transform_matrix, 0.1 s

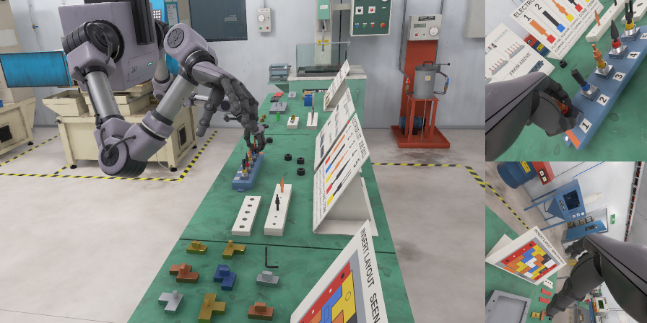R 483 -506 443, 2 -57 -82, 96 -23 19, 96, tips 15 -12 123, 26 105 124, 5 106 125, -16 106 122, -40 102 103. L 370 393 63, 0 0 -100, -92 39 0, 24, tips 14 -28 124, 22 -68 125, 5 -67 125, -12 -43 56, -28 -40 51. Base. Camera 670 -1210 666, -20 90 -38, 98 19 -6
right matrix: 0.296 0.955 0.025 0.483 0.786 -0.228 -0.575 -0.506 -0.543 0.189 -0.818 0.443; gripper: 0.096; thumb: 0.015 -0.012 0.123; index: 0.026 0.105 0.124; middle: 0.005 0.106 0.125; ring: -0.016 0.106 0.122; little: -0.040 0.102 0.103
left matrix: -0.388 -0.922 0.003 0.370 -0.922 0.388 0.004 0.393 -0.004 -0.001 -1.000 0.063; gripper: 0.024; thumb: 0.014 -0.028 0.124; index: 0.022 -0.068 0.125; middle: 0.005 -0.067 0.125; ring: -0.012 -0.043 0.056; little: -0.028 -0.040 0.051
base: 0.000 0.000 0.000

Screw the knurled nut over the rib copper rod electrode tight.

right matrix: 0.295 0.955 0.025 0.483 0.786 -0.228 -0.575 -0.506 -0.543 0.189 -0.818 0.443
left matrix: -0.475 -0.880 0.003 0.370 -0.880 0.475 0.003 0.393 -0.004 -0.001 -1.000 0.062; gripper: 0.010; thumb: 0.017 -0.052 0.116; index: 0.021 -0.054 0.121; middle: 0.005 -0.056 0.121; little: -0.027 -0.040 0.052
